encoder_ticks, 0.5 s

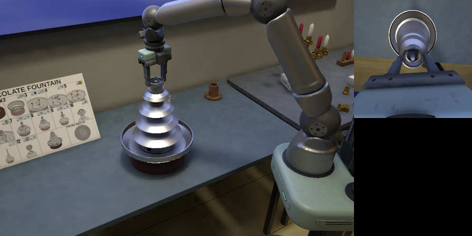R joints 25 27 3 81 -2 72 28, 557 -221 357, 0 0 -100, -76 -65 0, 59. Torso joints 505. Base. Camera 476 828 874, 0 -84 -54, -100 -1 1
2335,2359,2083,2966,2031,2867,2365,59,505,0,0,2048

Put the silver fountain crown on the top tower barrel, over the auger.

2335,2362,2083,2976,2031,2854,2365,46,505,0,0,2048
